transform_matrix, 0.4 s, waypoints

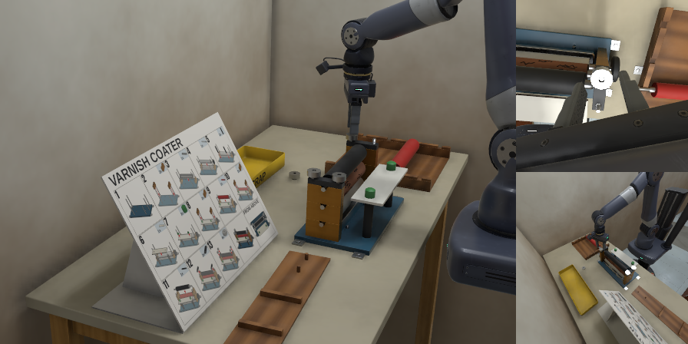R 458 -123 181, 1 0 -100, 38 -93 0, 44. Base. Camera 14 1480 705, 37 -85 -37, -92 -40 2
matrix: 0.926 0.378 0.011 0.458 0.378 -0.926 0.000 -0.123 0.011 0.004 -1.000 0.181; gripper: 0.044
base: 0.000 0.000 0.000

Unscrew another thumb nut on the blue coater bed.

matrix: 0.928 0.372 0.008 0.459 0.372 -0.928 0.001 -0.122 0.007 0.002 -1.000 0.160
